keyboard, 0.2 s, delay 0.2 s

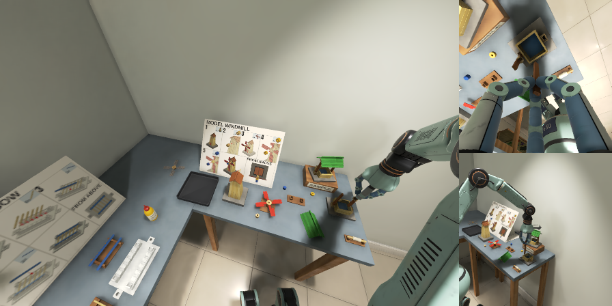R 513 530 319, -2 100 0, 15 1 -99, 3, tips 0 -9 146, 8 5 147, -9 5 147. Base. Camera 702, 0 69 72, 100 0 0

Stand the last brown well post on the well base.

> d17 f14 w5 e9 x3
